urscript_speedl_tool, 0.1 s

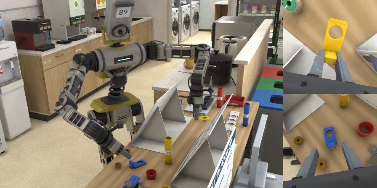R -96 717 1118, 53 76 37, 56 1 -83, 51. L 263 721 1463, 0 100 0, 11 0 -99, 23. Base. Camera 804, -1 37 93, 100 4 0

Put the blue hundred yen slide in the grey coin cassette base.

speedl(in_tool([-0.056, 0.000, 0.165, 0.00, 0.00, 0.00]), a=5) # right
rq_move(138) # right
speedl(in_tool([0.000, 0.000, 0.000, 0.00, 0.00, 0.00]), a=5) # left
rq_move(255) # left
set_base([0.000, 0.000, 0.00])
